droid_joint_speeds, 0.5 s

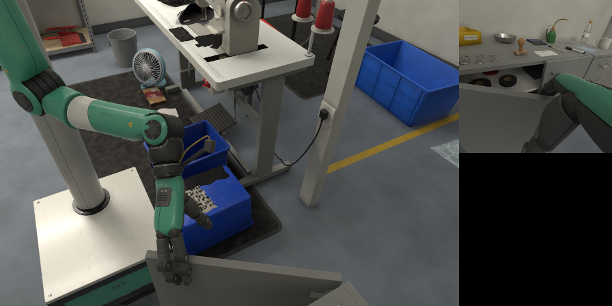R joints -36 0 97 -39 -71 94, 588 219 811, 34 25 -91, 70 -71 7, 119, tips 21 -14 152, 30 130 153, 6 130 155. Camera 950 102 1451, -64 35 -69, 47 88 1

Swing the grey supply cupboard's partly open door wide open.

[-0.49, -0.10, 0.12, -0.10, -0.28, 0.26, 0.00, 0.000, 0.000, 0.000, 0.000, 0.000, 0.000, 0.000, 0.000, 0.000]
